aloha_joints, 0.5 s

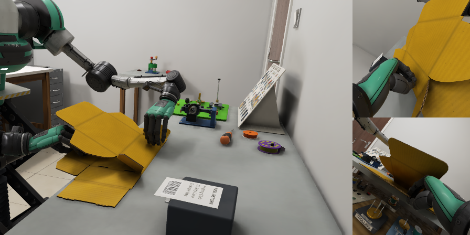R joints 47 55 -104 120 -78 -61 124, 387 -46 13, 69 42 -59, 55 24 80, 1, tips 16 41 124, 21 57 125, 5 58 125, -13 55 121, -28 55 109. L joints 53 16 -29 63 78 -90 -80, 556 74 33, -1 -18 -98, 16 97 -18, 0, tips 12 -38 123, 21 -46 123, 4 -51 125, -12 -51 121, -27 -53 110. Torso joints 213. Base. Camera 818 -753 344, -21 94 -26, 97 24 8
[0.933, 0.283, -0.501, 1.098, 1.363, -1.565, -1.390, 0.00, 0.012, -0.038, 0.123, 0.021, -0.046, 0.123, 0.004, -0.051, 0.125, -0.012, -0.051, 0.121, -0.027, -0.053, 0.110, 0.815, 0.964, -1.815, 2.102, -1.356, -1.061, 2.172, 0.01, 0.016, 0.041, 0.124, 0.021, 0.057, 0.125, 0.005, 0.058, 0.125, -0.013, 0.055, 0.121, -0.028, 0.055, 0.109, 0.213, 0.000, 0.000, 0.000]

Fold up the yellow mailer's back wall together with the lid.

[0.923, 0.282, -0.507, 1.077, 1.355, -1.557, -1.411, 0.00, 0.014, -0.042, 0.123, 0.023, -0.052, 0.126, 0.004, -0.051, 0.125, -0.012, -0.052, 0.121, -0.027, -0.053, 0.110, 0.820, 0.960, -1.809, 2.103, -1.323, -1.050, 2.158, 0.00, 0.019, 0.057, 0.118, 0.021, 0.050, 0.122, 0.005, 0.050, 0.122, -0.013, 0.052, 0.120, -0.028, 0.055, 0.109, 0.212, 0.000, 0.000, 0.000]
